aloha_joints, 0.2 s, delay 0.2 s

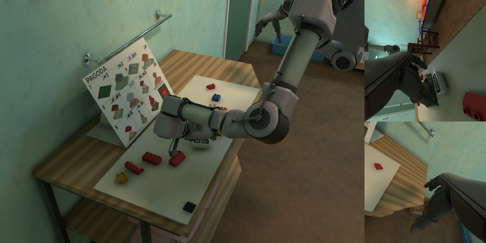R joints -6 6 135 0 -91 0, 401 -303 992, 1 -10 -100, 100 1 1, 96, tips 15 -12 123, 26 105 124, 5 106 125, -16 106 122, -40 102 103. L joints -10 41 92 99 -92 -155, 309 330 830, 40 -55 -73, 75 66 -9, 54, tips 15 1 124, 25 -93 126, 5 -43 74, -11 -40 66, -27 -38 60. Torso joints 534. Base. Camera -239 1089 1583, 52 -62 -59, -77 -64 0
[-0.181, 0.723, 1.600, 1.721, -1.598, -2.702, 0.56, 0.015, 0.001, 0.124, 0.025, -0.093, 0.126, 0.005, -0.043, 0.074, -0.011, -0.040, 0.066, -0.027, -0.038, 0.060, -0.105, 0.101, 2.351, 0.001, -1.593, 0.002, 1.00, 0.015, -0.012, 0.123, 0.026, 0.105, 0.124, 0.005, 0.106, 0.125, -0.016, 0.106, 0.122, -0.040, 0.102, 0.103, 0.534, 0.000, 0.000, 0.000]

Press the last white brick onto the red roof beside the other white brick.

[-0.159, 0.702, 1.554, 1.717, -1.638, -2.766, 0.56, 0.015, 0.001, 0.124, 0.025, -0.093, 0.126, 0.005, -0.043, 0.074, -0.011, -0.040, 0.066, -0.027, -0.038, 0.060, -0.105, 0.101, 2.351, 0.002, -1.593, 0.002, 1.00, 0.015, -0.012, 0.123, 0.026, 0.105, 0.124, 0.005, 0.106, 0.125, -0.016, 0.106, 0.122, -0.040, 0.102, 0.103, 0.534, 0.000, 0.000, 0.000]
